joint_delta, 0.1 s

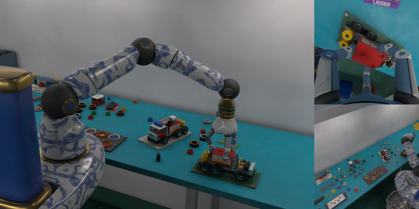R joints 24 68 -55 75 56 66 12, 398 -457 87, 0 0 -100, -10 -99 0, 60, tips 0 -37 146, 33 19 146, -33 19 146. Torso joints 587. Base. Camera -778 -595 757, 87 30 -39, 33 -94 2

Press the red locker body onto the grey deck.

R502506505500503492499485t500512496i484491494m516491495 B500500500
